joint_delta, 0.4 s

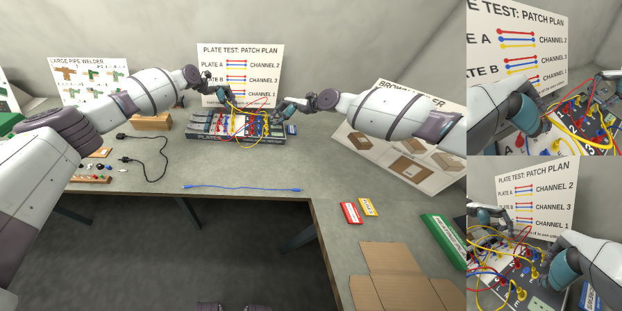R joints 107 51 -93 85 109 -29 19, 855 -176 865, -11 60 -79, 98 19 1, 8, tips 21 38 153, 23 78 155, 9 55 91. L joints 102 31 -77 66 106 -46 10, 918 35 890, -26 -56 -79, -92 39 3, 7, tips 22 -38 153, 24 -78 155, 8 -54 93. Torso joints 407. Base. Camera 222 3 1352, 63 3 -78, 4 -100 0

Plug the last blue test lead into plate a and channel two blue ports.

R502540525491559456429499t500500500i500500500m500499501 L561527477547490479563500t500500500i500500500m500500500 B500500500
